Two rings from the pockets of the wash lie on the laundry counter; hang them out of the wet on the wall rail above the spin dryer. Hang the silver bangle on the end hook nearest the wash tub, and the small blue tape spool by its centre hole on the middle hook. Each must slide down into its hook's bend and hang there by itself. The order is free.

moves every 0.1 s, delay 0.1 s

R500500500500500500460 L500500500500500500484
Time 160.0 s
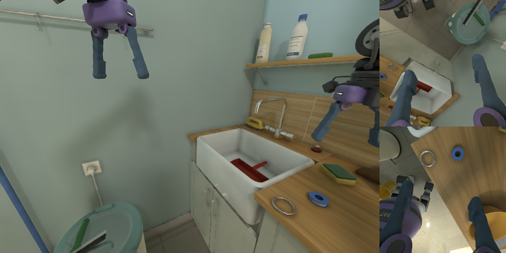C520 R594539325500600500596500474100e617498249 L461502332500600500404500526100e406485288

R498504500500498500460 L500501499499499499500
R496510501500495500460 L501503498498497497500
R492521503500491500460 L502507497497495494500
R487532504500487500460 L503510495495492490500
R483539504500483500471 L503511493493490488500
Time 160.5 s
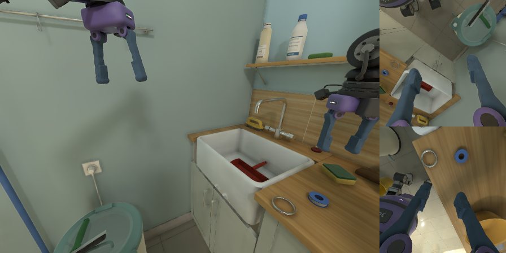C520 R591548326500600500599500487032e618502251 L462505331510599496402511518084e402487288

R482542505500482500500e502512510 L504511493493489487500
R482543505500482500500e500512512 L505511493493488487500
R482543505500481500500e500514514 L505511493493488488500
R482544505500481500500e499516515 L505509494493488488500
R482543505500482501500e498516515 L505508495492488487500
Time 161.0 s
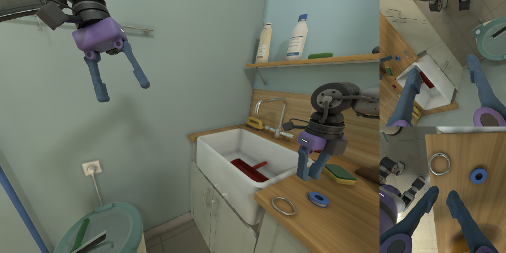C520 R580572329501600500597500523017e618510259 L465511327535593488406534493084e391494286

R482541505500486501500 L504506496492489487500
R481537505501490500500 L504504497493489488500
R484529504501494500500 L503503498495491491500
R489519503 L502502498496494494500
R494510502 L501501499497497496500
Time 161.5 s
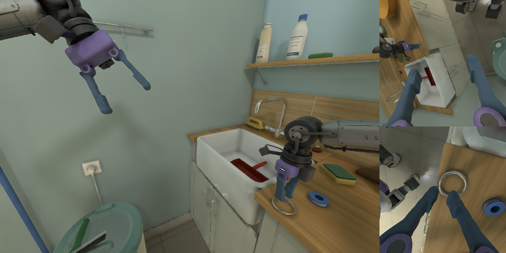C520 R572590331500600500592500539017e616517267 L467514325555582486418550472084e382501284

R498504500500500500500
hold
hold
R500501500
R500506501 L501500500499498497500
R500512500 L502501499497495494500
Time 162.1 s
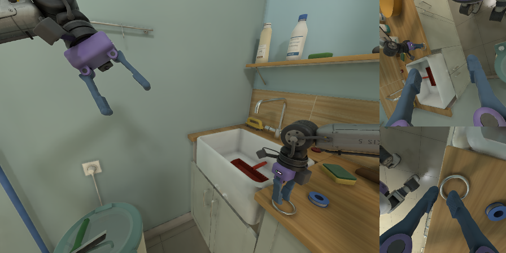C520 R571592331500600500592500539017e616517267 L467514325556581485419551471084e382502284

R499518500 L502501499494492491500
R500520500 L502501499493491488500
R499516499e502512504 L502501499492490487500
R497509499501500498500e502509502 L501500500492490486500
R496505498503500494500 L501499500492490486500
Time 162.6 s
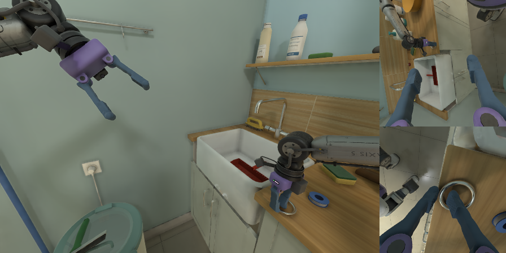C520 R571601331501600500592499539017e616523269 L468514325574566487438561451084e373512281

R494503497504500491500 L501499500491491486500
R493502497505500488500 L501499500491491486500
R494503497506500487500 L501500500492491486500
R495503498505500489500 L500500500494493489500
R495503498503500493500 L500500500495496492500
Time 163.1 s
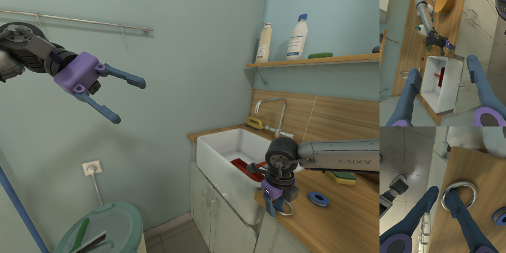C520 R568602330521597509590477538017e609518273 L469514325591542493465565432084e366525278

R498502499501500497500 L501499501498498496500
R499502499
L500500500500500500500
R499501499499500500483
hold
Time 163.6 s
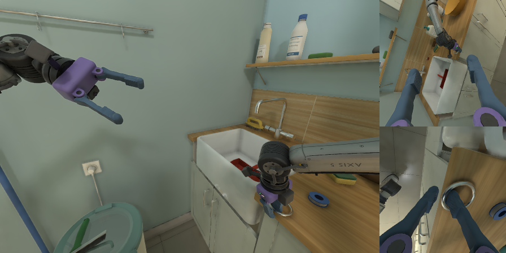C520 R567602330526596511588472538017e607517274 L469513325593537494470564430084e365526278

R499501499500500501500
hold
hold
R500502500
L500500500
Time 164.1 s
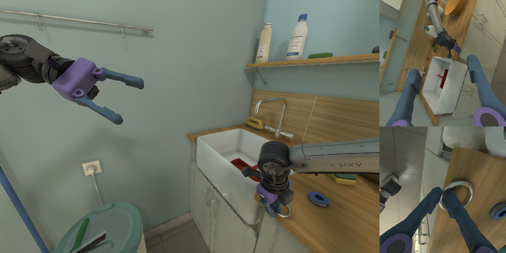C520 R567602329526596511588472538006e607517274 L469514325593537494470564429084e365526278

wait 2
R500500500 L500498500
R500493500e500491500 L500491500e500493501
R500483500e499482500 L500483500e500484501
R500476500e500478499 L500478500e500479500
R500476500e500479499 L500477500e501478500
R501479501e500480500 L500479500e500480500
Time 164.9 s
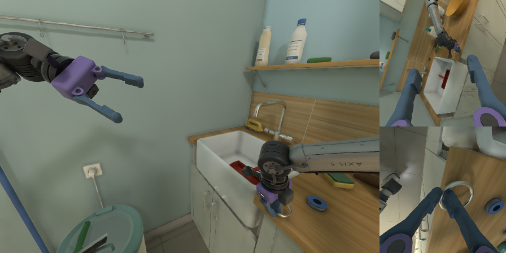C520 R567601329525596511588472538006e607515274 L469512325593537494470564430084e365525278

R501483500e500481501 L500482500e499482500
R500488500e499484502 L500488500e499485500
hold
hold
hold
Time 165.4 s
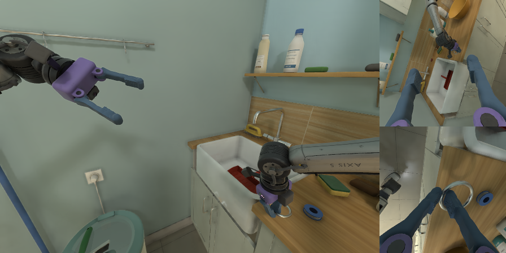C520 R567603329525596511588472538006e607517274 L469514325593537494470564430084e365527278

hold
hold
R497495500499501502500 L500499500499499498500
R493489501497501505500 L500499500497497495500
R488480502495502510500 L500499500495495491500
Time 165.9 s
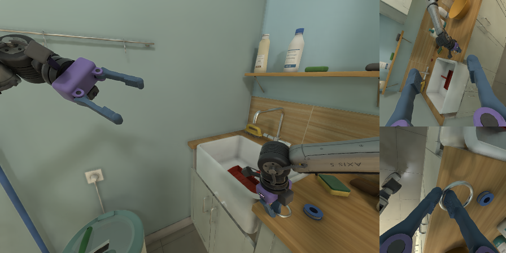C520 R566601329523597510589475537006e607516274 L469513325594535495472564428084e364529277

R483473502493504513500 L500499501493493488500
R480470502492505515500 L500499501492492487500
R479468502492505516500 L500499501491492486500
R479467502492505516500 L501500501491493485500
R480468503491504516500e498501502 L501500501492493485500
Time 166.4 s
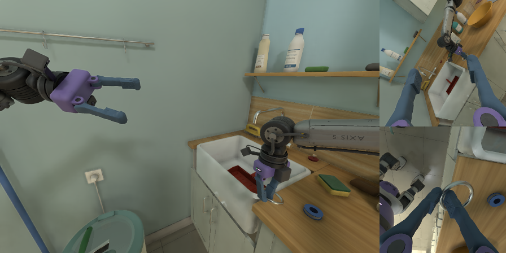C520 R556585331496600495595505531006e609518273 L469513325599511505498556417084e360542273

R479468503491504516500 L500500501492493485500
R479467503492505516500 L500500501491494484500
R479467503492505516500 L502501501491494484500
R479467503492505516500 L503502501491494485500
R479467503492505516500 L504503502491496485500
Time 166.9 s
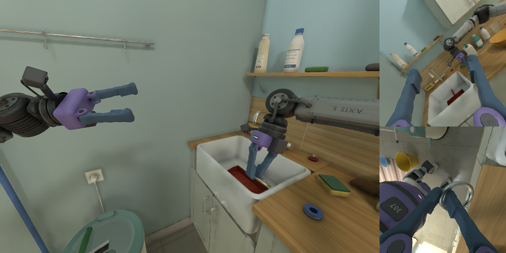C520 R545569332468593483591535521006e607519275 L470513326598486517521540411084e359552269

R480468502492505516500e494502505 L505503502491497485500
R484474502493504513500 L508504502492499489500
R488480502495502509500 L510506502493500493500e503497507
R490484502496502508500 L511506503493500494500
R491484502496503508500 L511506503494501494500
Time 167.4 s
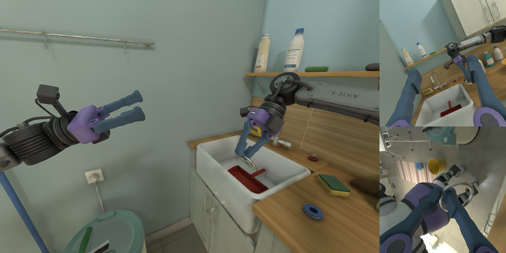C520 R535553333444579474580559508006e604521278 L474515327591467525532519407084e359556270

R492486501497502507500 L512506503494501496500
R493488501497502506500 L513506503494502498500
R493489501497502505500 L514506503495502499500
R493489501498501505500 L515506503495502499500
R493489501498501506500 L515506502495502499500
